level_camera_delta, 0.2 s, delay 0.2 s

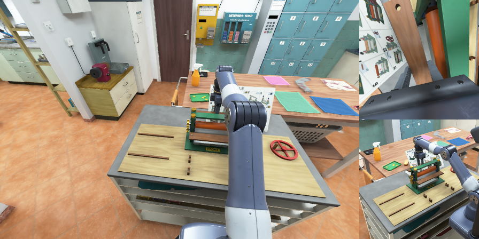R 208 487 613, -2 99 -13, -13 -13 -98, 45. Base. Camera 662, 0 66 75, 100 0 0

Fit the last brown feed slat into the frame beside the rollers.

R498524493499500500490 B500500500
